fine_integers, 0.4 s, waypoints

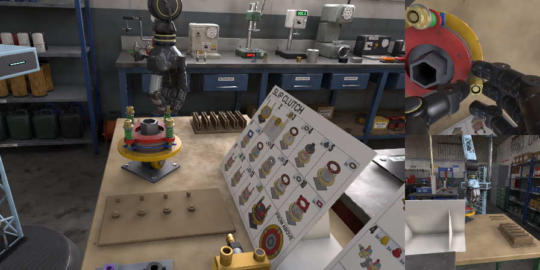R 660 198 1029, 0 0 -100, 23 97 0, 13, tips 0 -15 174, 30 7 174, 0 22 179, -30 7 174. Base. Camera 991 -570 1308, -24 88 -41, 96 28 4
65952,19775,102862,-3668,-31179,-53,1339,0,-1510,17427,3034,662,17415,0,2160,17879,-3034,688,17426,0,0,0

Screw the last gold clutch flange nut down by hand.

65974,19775,103014,-3493,-31198,-89,1610,0,-1689,17375,3034,862,17415,0,2355,17913,-3034,888,17426,2,8,-2
